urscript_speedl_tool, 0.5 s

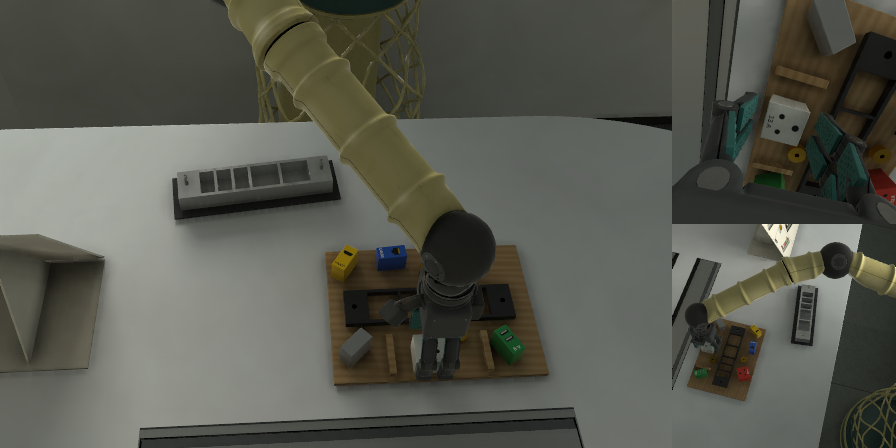R 155 918 494, 0 100 0, -5 0 100, 69. Base. Camera 969, 2 79 61, 100 -2 0

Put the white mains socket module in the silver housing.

speedl(in_tool([0.000, 0.001, -0.001, 0.00, 0.00, 0.00]), a=5)
rq_move(173)
set_base([0.000, 0.000, 0.000])
